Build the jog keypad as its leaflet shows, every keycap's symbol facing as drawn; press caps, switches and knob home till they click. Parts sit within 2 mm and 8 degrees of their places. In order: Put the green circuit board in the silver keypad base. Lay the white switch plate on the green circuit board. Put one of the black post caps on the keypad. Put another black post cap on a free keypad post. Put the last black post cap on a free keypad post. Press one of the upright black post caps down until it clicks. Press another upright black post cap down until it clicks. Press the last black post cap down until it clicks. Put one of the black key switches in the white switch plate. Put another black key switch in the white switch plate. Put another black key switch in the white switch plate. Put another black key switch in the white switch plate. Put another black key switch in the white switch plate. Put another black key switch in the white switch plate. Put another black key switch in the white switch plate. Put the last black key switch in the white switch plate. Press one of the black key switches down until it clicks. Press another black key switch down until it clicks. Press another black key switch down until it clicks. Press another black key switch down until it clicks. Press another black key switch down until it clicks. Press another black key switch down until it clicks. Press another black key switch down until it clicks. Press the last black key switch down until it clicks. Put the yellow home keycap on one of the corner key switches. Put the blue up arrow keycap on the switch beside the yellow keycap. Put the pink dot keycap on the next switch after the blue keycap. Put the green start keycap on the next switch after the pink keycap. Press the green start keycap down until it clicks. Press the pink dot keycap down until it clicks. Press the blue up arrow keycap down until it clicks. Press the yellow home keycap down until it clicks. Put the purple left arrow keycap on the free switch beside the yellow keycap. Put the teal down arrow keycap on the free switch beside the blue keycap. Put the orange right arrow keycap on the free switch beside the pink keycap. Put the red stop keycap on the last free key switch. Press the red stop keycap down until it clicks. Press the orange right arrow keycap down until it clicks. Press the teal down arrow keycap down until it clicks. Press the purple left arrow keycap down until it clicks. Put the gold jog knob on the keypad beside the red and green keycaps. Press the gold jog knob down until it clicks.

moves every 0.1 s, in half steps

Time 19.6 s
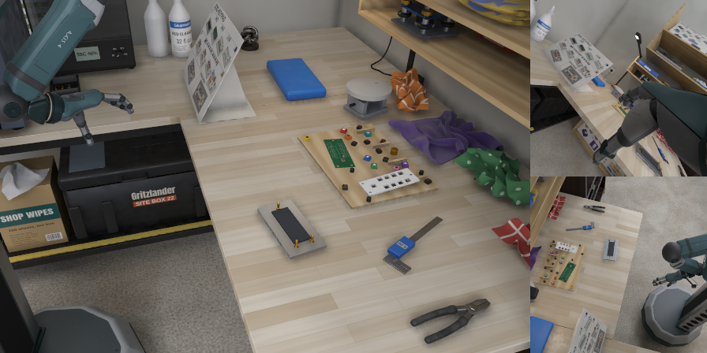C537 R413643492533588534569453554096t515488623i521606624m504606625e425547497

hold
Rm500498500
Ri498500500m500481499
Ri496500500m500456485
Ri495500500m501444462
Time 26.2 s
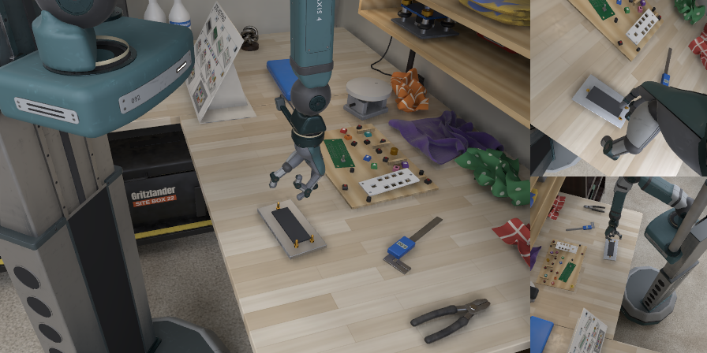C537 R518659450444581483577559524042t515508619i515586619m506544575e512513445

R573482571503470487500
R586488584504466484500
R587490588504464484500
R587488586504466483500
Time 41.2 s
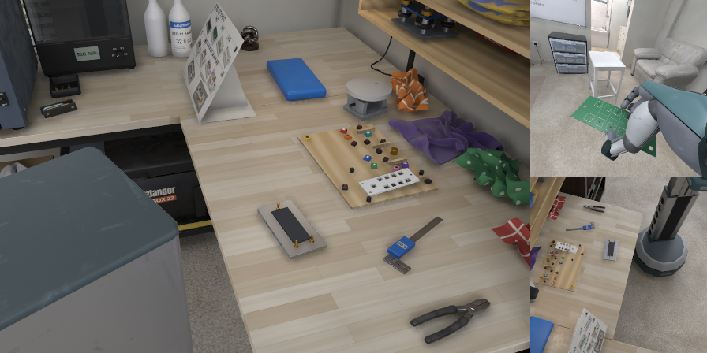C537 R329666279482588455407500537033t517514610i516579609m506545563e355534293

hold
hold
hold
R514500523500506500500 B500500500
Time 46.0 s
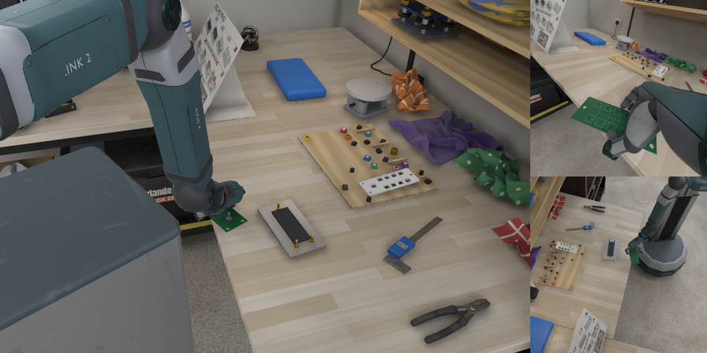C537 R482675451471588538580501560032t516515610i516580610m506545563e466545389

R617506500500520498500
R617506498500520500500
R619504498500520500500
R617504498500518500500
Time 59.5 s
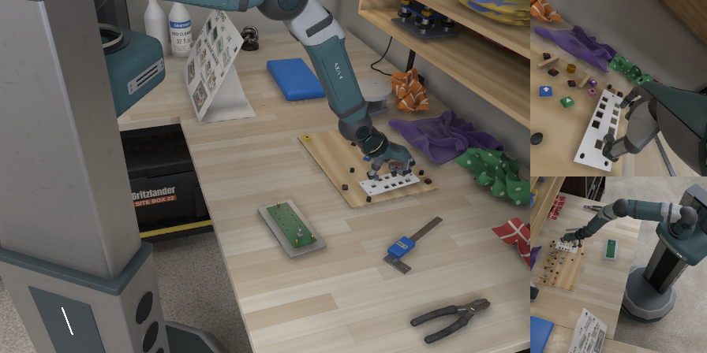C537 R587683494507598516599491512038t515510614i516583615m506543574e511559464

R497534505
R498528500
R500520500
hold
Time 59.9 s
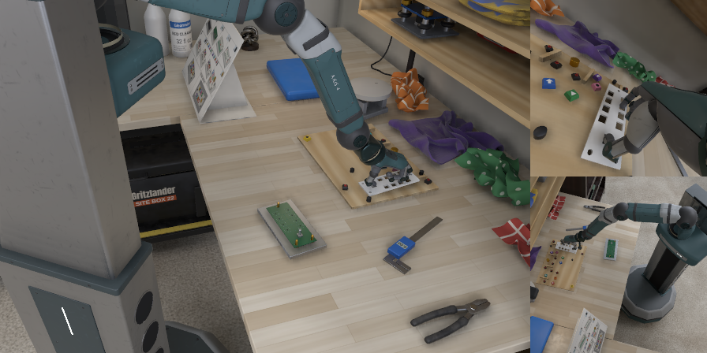C537 R587688494508598517599490512038t515510614i516583615m506543574e510566464

R500504500
hold
hold
Rt500503496i500495493
R500504500t500505493
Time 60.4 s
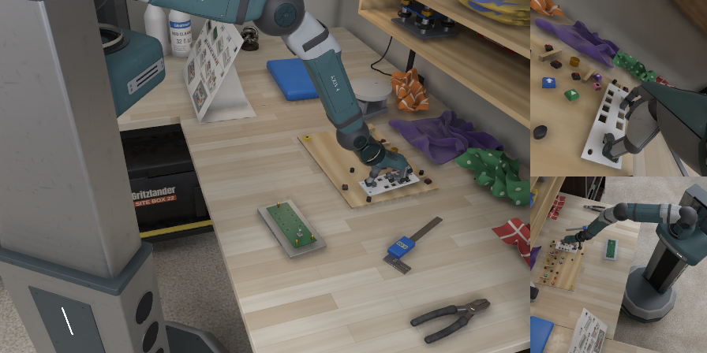C537 R587689494508598517599490512037t516511613i516582614m506543574e510566464

R500506500t500505493
R500504500t500500501i500500501
R500502500t500505500i501495498m500500499
R500502500t500504500m500500497
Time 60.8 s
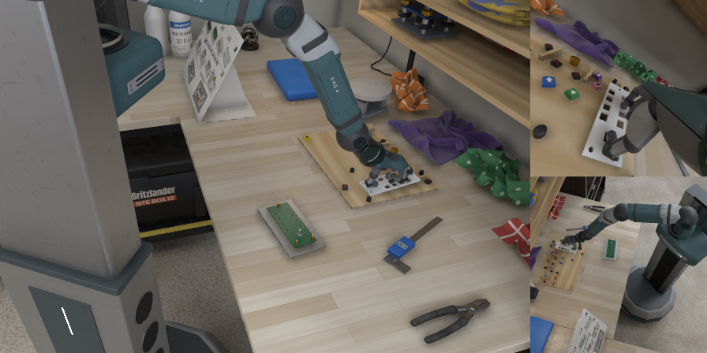C537 R587689494508598517599490512029t516516610i516576608m506543574e510567464

Rt500505498
Rt500504497i500497499m500500497
R500496500t500504498i500497500m500500497
R500492500t501505498i501495500
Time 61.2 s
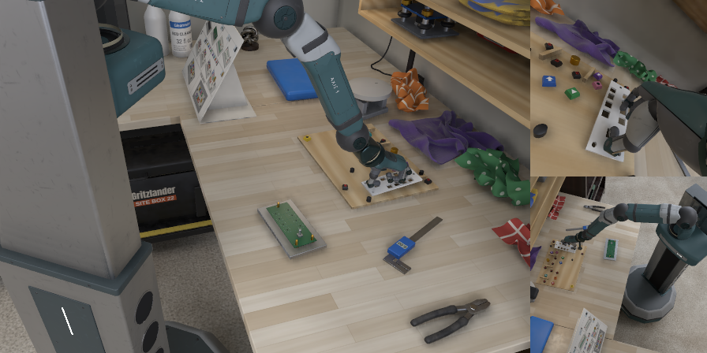C537 R587689494508598517599490512021t516521606i517571606m506544570e510567464

R500488500t501502500i500497502m500500504
R500486500t501502500i500496501
R500484500t501503500i500496501
R500480500i501495500
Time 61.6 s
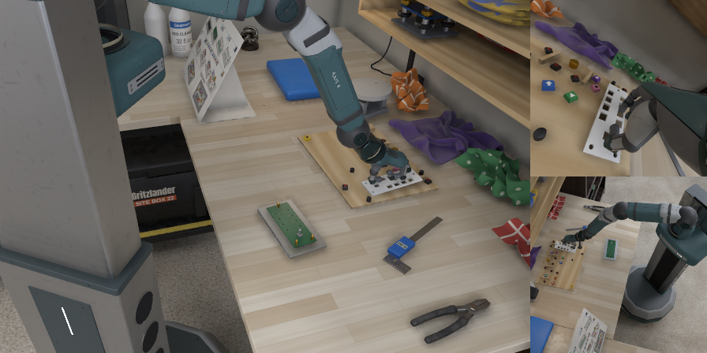C537 R587686494508598517599490512015t517525606i517567608m506543574e510564464

R494470501t501503500i501495500
R481464505500498502500t500503500i500495500
R450470514500496502500t500503500i500495500
R419484522499492504500t500503500i500495500
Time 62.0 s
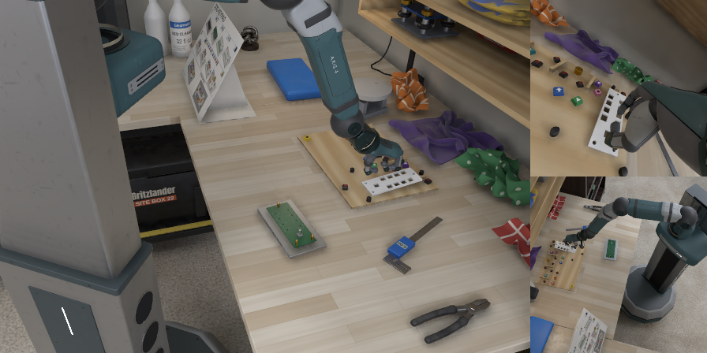C537 R580680496507598517599491514009t517528606i518561608m506543574e511555465

R400498529499490504500t500503500i500495500
R398504529499490504500t501504500i501495500
R394510530499488504500t500504500i500495500
R396510530499488504500t500504500i501495500
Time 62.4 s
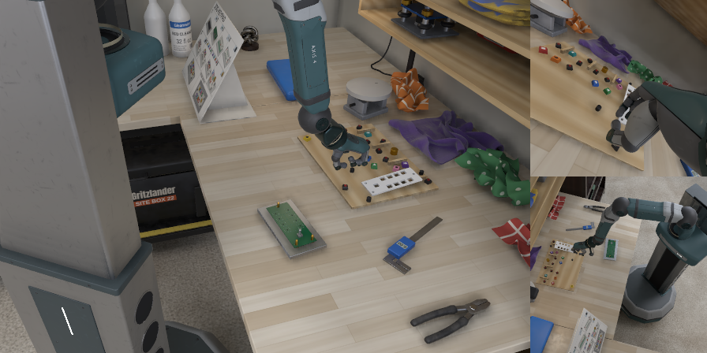C537 R560681501503599517597493522002t518533606i519555608m506543574e509547472

R394510530499486506500t500504500i501495500
R395508532499486506500t500504500
R395510532499484504500t500504500
R396512530499484504500t500504500
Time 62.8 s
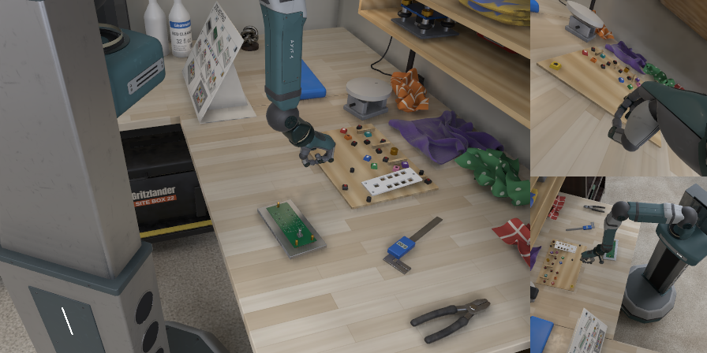C537 R538683507498599516595496532000t518537607i520551608m506543574e505545480

R394512530499484504500
R398514531499482504500t500504500
R412524526499484504500t500503499i500499499
R431532521499488504500t501506496i501494496m500500498
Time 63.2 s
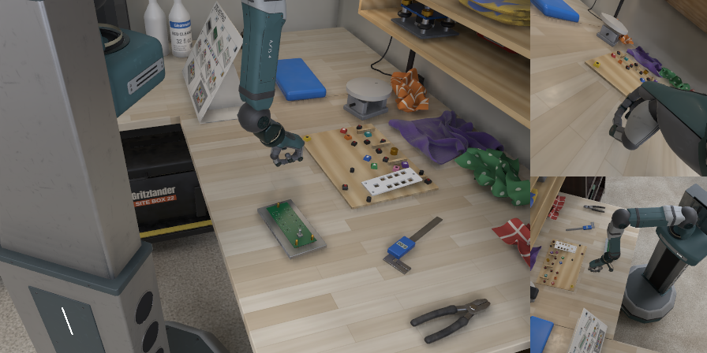C537 R519687512494599515591499542000t517540607i519552608m506544574e500546489

R460534514499492502500t500502498i500497498m500500497
R483532506m500500497
R497520503m500500497
Rm500500497
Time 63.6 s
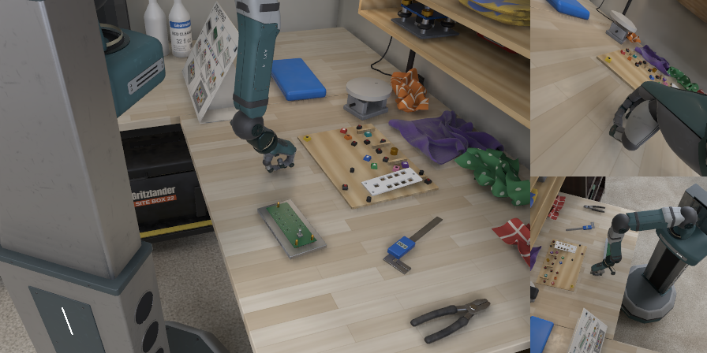C537 R516692513493599514590500545000t517540606i519551608m506544571e498552491

Rt500501499m500500497
Ri500499499
R500498500
R500496500t500494503i499507503m500500501
R500492500t497482508i497521507m500499503
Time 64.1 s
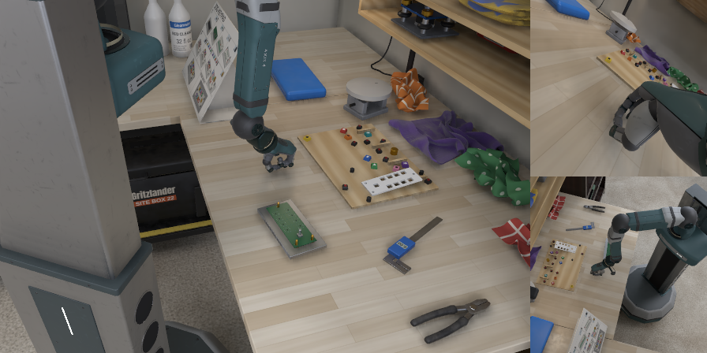C537 R516692513493599514590500545000t517539606i519551607m506544568e497552491

R500486500t498473508i497527507m500498504
R502478500t498477505i497526505m500499504
R508464498500502500500t498486501m500501503
R521450495500506500500t499494500
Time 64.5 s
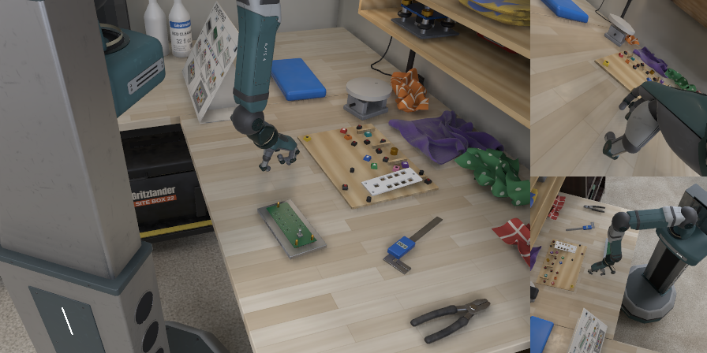C537 R516687513493599514590500544035t515512614i515581615m506542573e498547491

R560452483501512498500
R598464470501518496500
R621482464501522496500t501500500
R627494463501522496500
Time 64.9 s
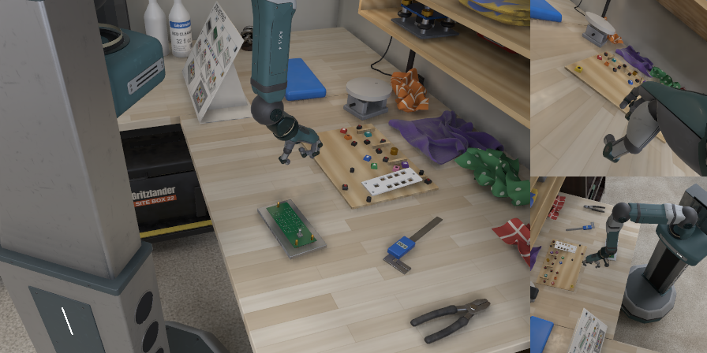C537 R533680508497599516594498534038t514510614i515584616m506544574e503541483

R630498460501520496500
R628498458501518494500
R628500458501516494500
R630500458501516494500
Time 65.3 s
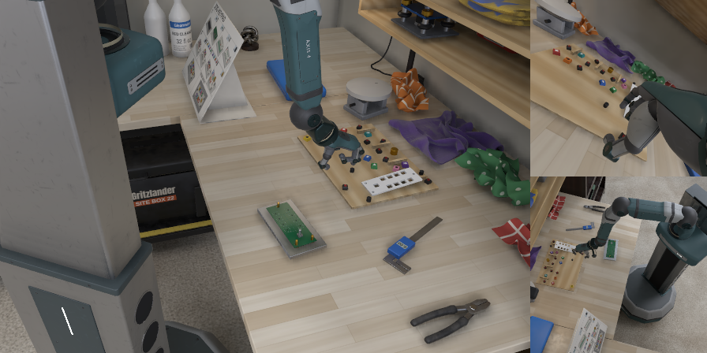C537 R560680501502599517598495521038t515510614i515584616m506544574e509545473

R628500458501516494500
R624498459501514494500
R599500467501510496500
R570502477501506496500
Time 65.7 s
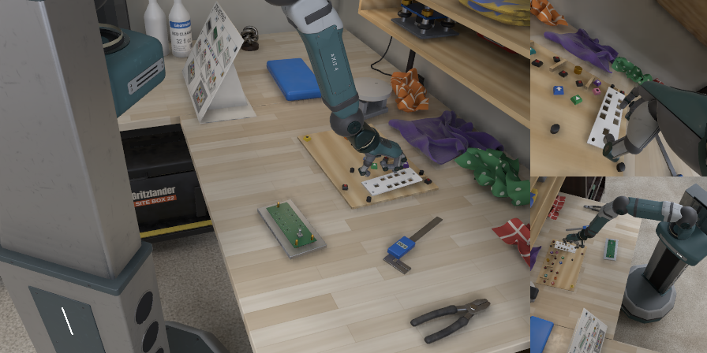C537 R582680494506598517599492513038t515510614i515584616m506544574e512554464

R540504486501504496500
R520502491
hold
R501500498
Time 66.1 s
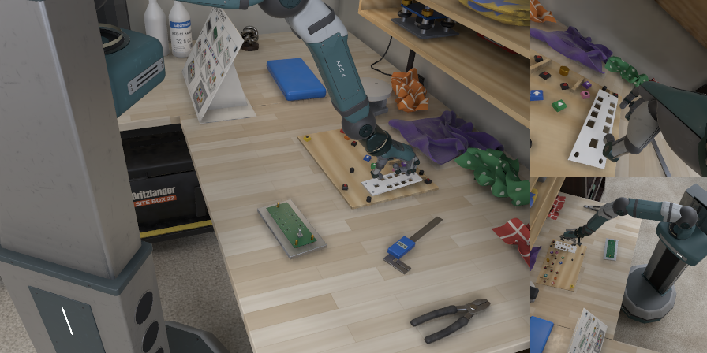C537 R590680492508598517599490510038t515510614i515584616m506544574e512557463

hold
hold
R499516511500498500500
R498530519498496500500
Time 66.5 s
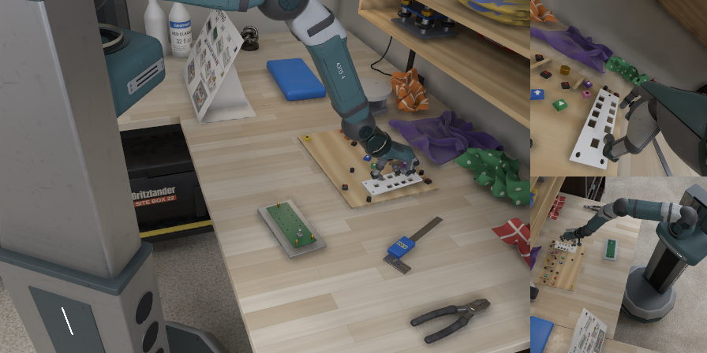C537 R590682493508598517599490511038t515510614i515584616m506544574e512559463

R498538515
R499532506
R498526500
R500518500
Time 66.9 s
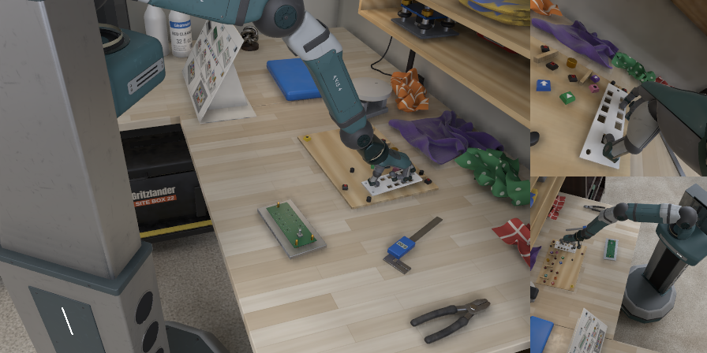C537 R589688494508598517599490512038t515510614i515583615m506544574e510567463

R500510500
R500506500500500500500
Ri500501500
hold
Rt500503496i500496492
Rt500505493
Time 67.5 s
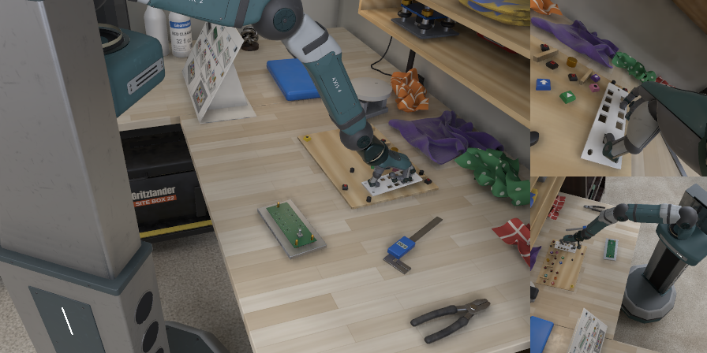C537 R589689494508598517599490512037t515511613i515582614m506544574e510568463

R500506500i501496494
R500504500t500502501i500498502
Rt500502503i501495503m500500498
Rt500506500i501492498m500500497
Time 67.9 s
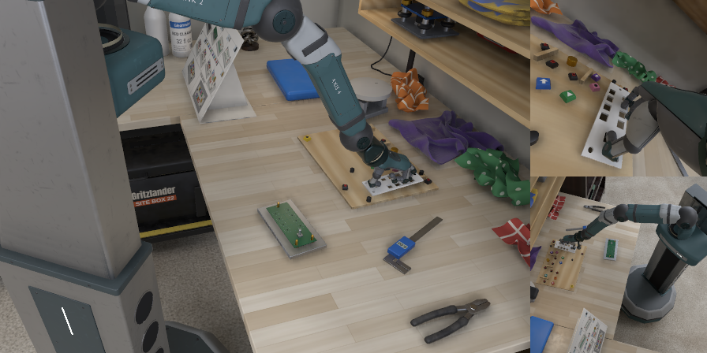C537 R590689494508598517599490512033t516514610i515580611m506544574e509569463

Rt500505498i501494497
Ri501494496m500500498
hold
Rt500506499i501493498m500500499
hold
Rt500507499i501491498m500500498
R500500498
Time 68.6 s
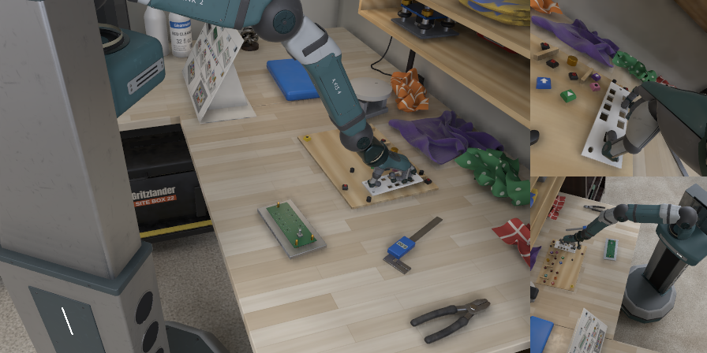C537 R589689494507598516599490512033t516514609i515581609m506544570e509569463

R500496498t500508498i501490497
R500490500
R500486502t500510498i502489497m500500499
R500484500
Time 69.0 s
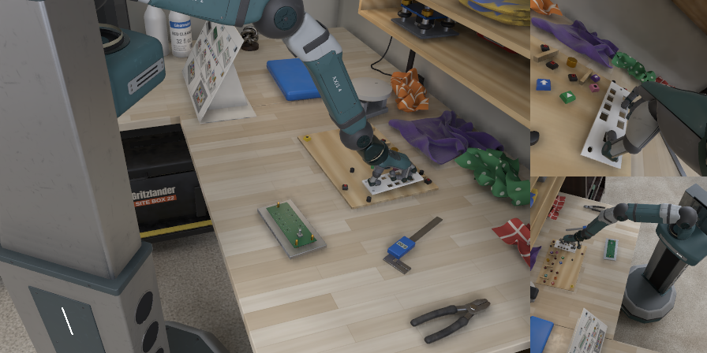C537 R589688494508598517599490512033t516514609i515581609m506544568e510567463

R500484500t500511498i502488497m500500498
R500480500i502487496
R500478500t500512498i502486496
R500478500
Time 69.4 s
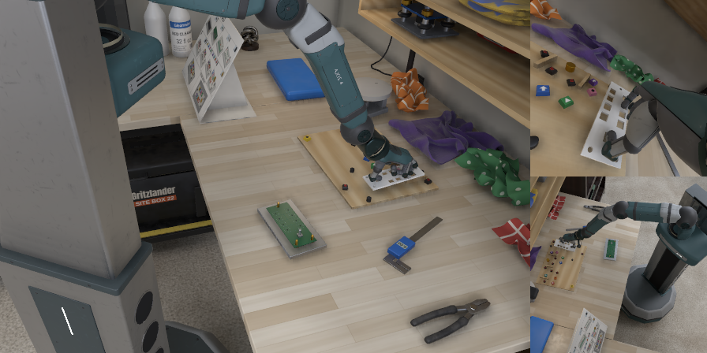C537 R589684494508598517599490512033t516514609i516580609m506544567e511562464

R500482500t500514497i502485496m500501499
R500484500
R500488500t500515496i502485495m500501498
hold
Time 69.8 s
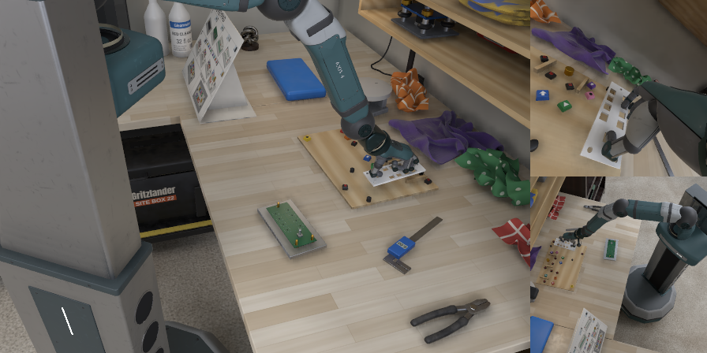C537 R589681494508598517599490512034t516514609i515580609m506545565e511559464

Rt500517496i503483495m500500498
hold
hold
R479496505500498500500
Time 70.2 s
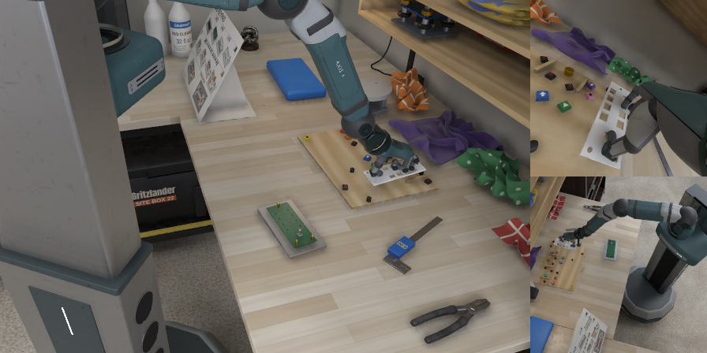C537 R589681494508598517599490512034t516514609i516580609m506545564e511559464

R456492513499494502500
R427492520499492502500
R407498525497490505500
R396500528497486505500
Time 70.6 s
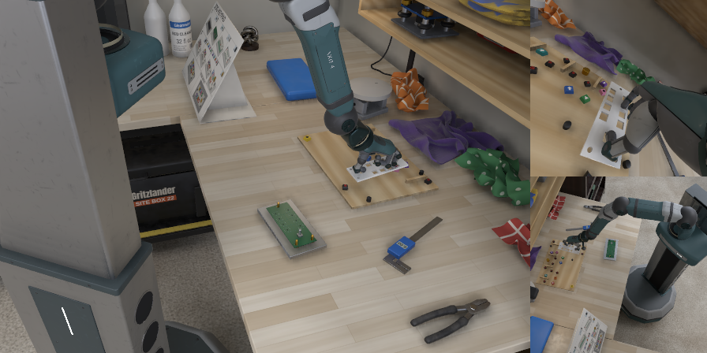C537 R576680497505599516598492517034t516514609i516580609m506545564e511551468

R394500530497486505500
R392500531497486505500
R393500533496484507500
R393500533495482505500
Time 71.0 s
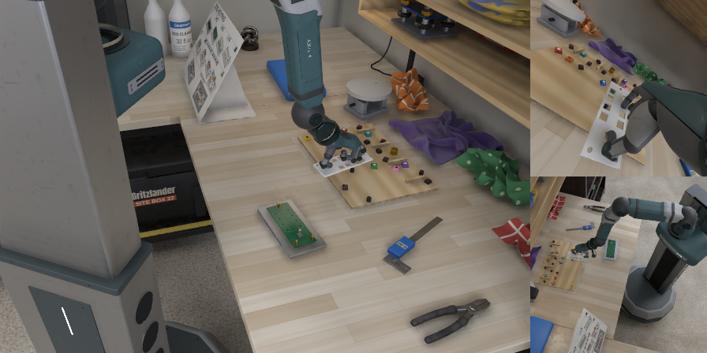C537 R554680503501599514596496528034t516514609i516580609m506545564e508544475

R393500533497482505500
R392500531497482505500
R394502530497482505500
R397512532495480505500
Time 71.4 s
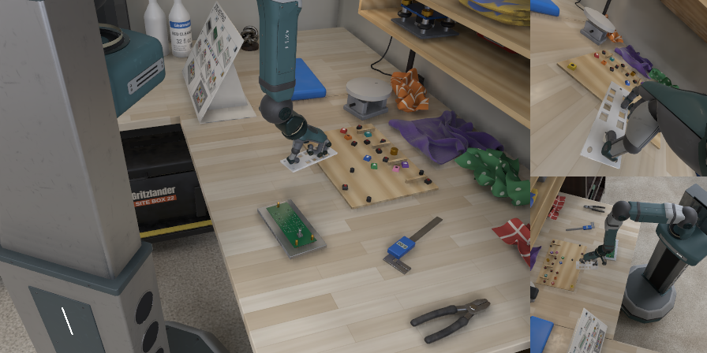C537 R533680508497599511592499540034t516514609i516580609m506545564e503540483

R400526531495480505500
R423544523497484505500
R450556516499490502500
R478552510
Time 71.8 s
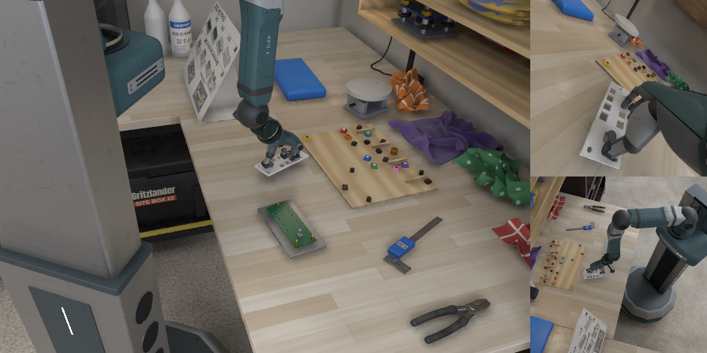C537 R517688513493599508587502550034t516514609i516580609m506545564e498547491

R491540504
R499520502
hold
R500500500
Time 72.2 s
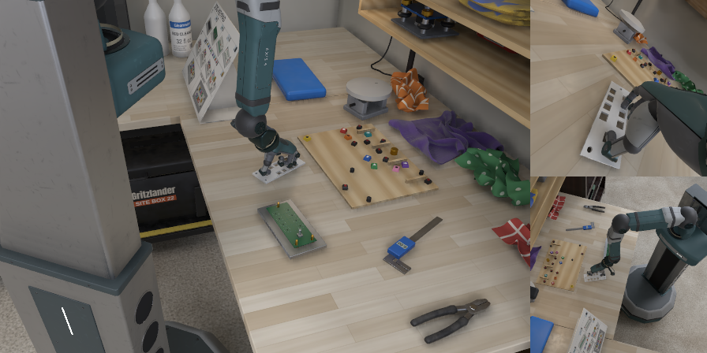C537 R516693513493599508586502550034t516514609i516580609m506545564e497552492

hold
Rt500513497i502487496m500500499
Rt500505499i501495499m500500499
R500498500t500499502i500501502m500500501
Rt499497505i499503505m500500501
Rt499497505
Rt498498503i500503503
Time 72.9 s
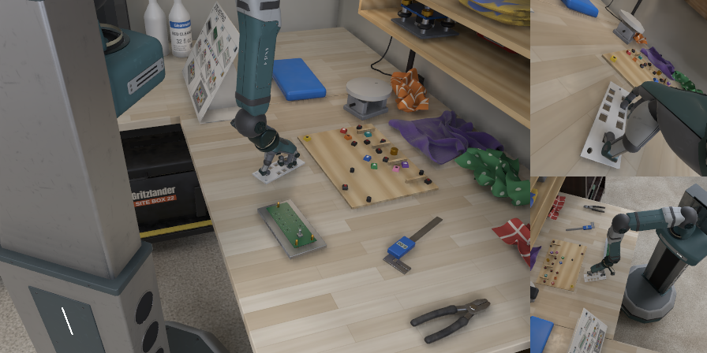C537 R516692513493599508586502550037t516512613i515582613m506545564e497552492

Rt498499502
hold
R498502500i500501501
Rt498498501
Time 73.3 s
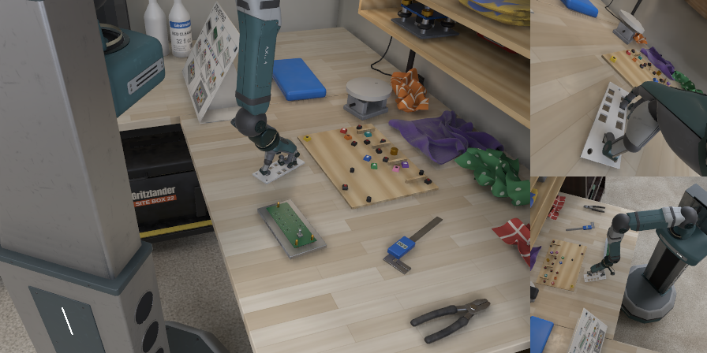C537 R516692513492599508586503550037t515512614i516584614m506545564e497551492

Rt499497501
hold
hold
R500504498496488493500t500496501
R500504500491478488500i500500499
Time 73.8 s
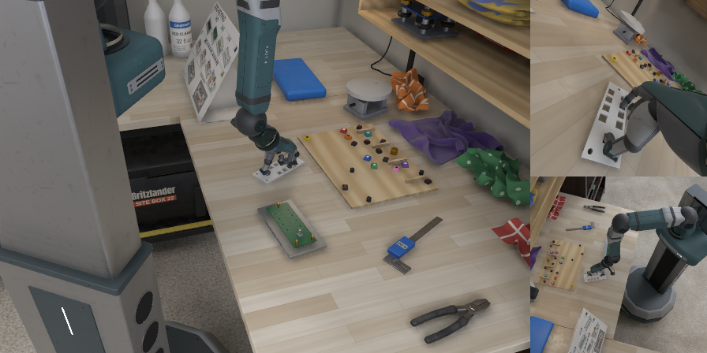C537 R516692513494600507585502552038t516511615i515584615m506545564e497551492

R500504500486470485500
R500504500484466483500t498496500
R500506500481462480500t498497500
R500506502480460478500t498498500i500500501
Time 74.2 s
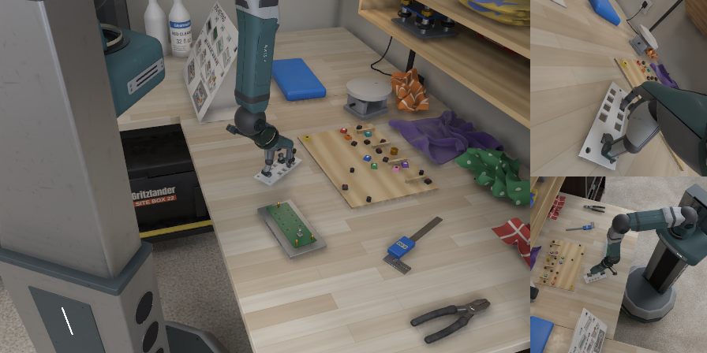C537 R517692513505600495571500570040t517509615i515583613m506545564e496551493

R500506502482460478500t498500500
R500506502482460476500t499500499
R499506502483458473500t499501499
R499506502484458469500t499501499
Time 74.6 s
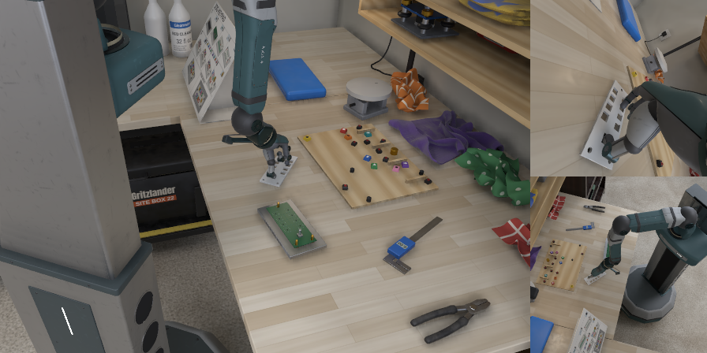C537 R518692513525596487549499587040t516509614i515583614m506545564e495552494

R498506500486462468500t499502500
R500506500486464468500t500501500
R500508500488468468500
R500508500490472469500t501500501
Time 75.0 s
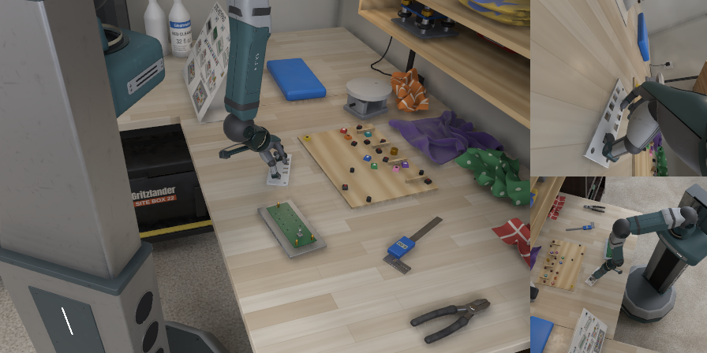C537 R519692514549587488526499597039t516510613i515584614m506545564e494556495

R500506500493482481500i502500501
R500506500t501500501i502500501
Rt501501500
hold
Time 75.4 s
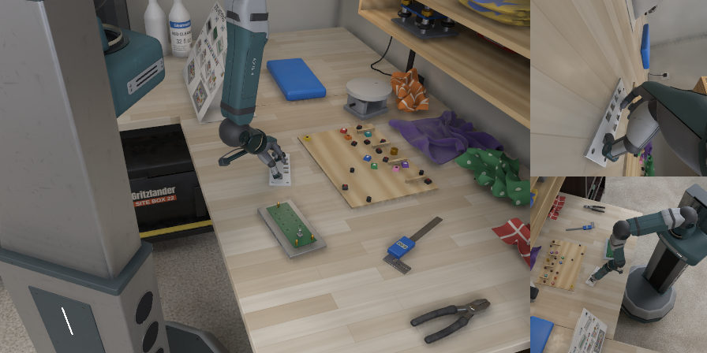C537 R519691514557582490518499598039t516510614i515583614m506545564e493558496

hold
R500506498t500502500
R500504498
R500500498t500502499i502501500
R501496498
R501490498
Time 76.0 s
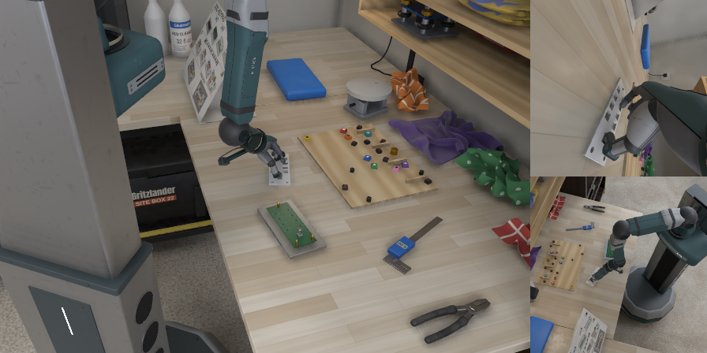C537 R519691514557582490518500598037t516512613i517584614m506545564e493558496

R502484500t501499500
R500472500t500498501i499500501m500499503
R500466500m500500506
R502476500t499499501i498499501m500500506
